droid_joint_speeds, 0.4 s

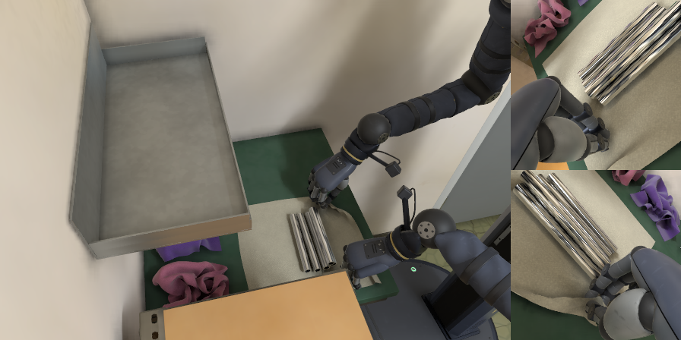R joints -21 12 -5 112 11 -53 -2, 378 -211 13, 0 0 -100, 98 19 0, 0, tips 16 47 120, 21 57 124, 4 55 123, -12 56 121, -28 57 109. L joints 24 19 -76 99 -5 -68 66, 395 -19 16, 0 0 -100, -96 26 0, 0, tips 13 -41 126, 21 -49 125, 4 -48 126, -12 -47 122, -28 -49 109. Torso joints 916. Camera 713 286 818, -18 -62 -76, -96 28 -1

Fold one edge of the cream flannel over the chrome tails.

[-0.01, 0.00, 0.00, 0.00, 0.00, 0.00, 0.00, 1.00, -0.001, 0.006, -0.002, -0.001, -0.003, 0.001, 0.000, -0.002, -0.001, 0.000, -0.003, 0.000, -0.001, -0.003, 0.000, 0.00, 0.01, 0.01, 0.06, 0.00, -0.04, -0.01, 1.00, -0.001, 0.014, 0.004, 0.002, -0.008, 0.004, 0.000, -0.008, 0.003, 0.000, -0.011, 0.000, 0.000, -0.012, 0.003, 0.000]
